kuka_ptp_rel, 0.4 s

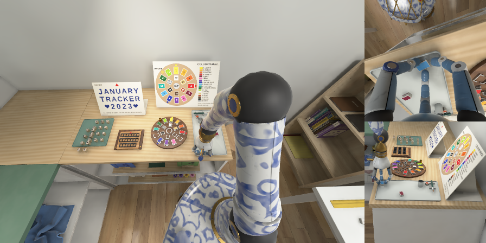R joints -40 29 -4 133 6 19 -36, 324 192 24, -1 -1 -100, 40 91 -1, 25, tips 0 -20 145, 19 11 145, -17 10 145. Torso joints 532. Base. Camera 6 179 745, 52 22 -82, 39 -92 0

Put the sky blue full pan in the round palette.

PTP_REL {A1 0.16, A2 0.50, A3 0.06, A4 -0.58, A5 -0.02, A6 0.07, A7 -0.07}
GRIP(30.1)
SET_thumb({thumb_x 0.0, thumb_y -3.2, thumb_z 1.3})
SET_index({index_x 1.6, index_y 1.5, index_z 1.4})
SET_middle({middle_x -3.9, middle_y 2.2, middle_z 1.6})
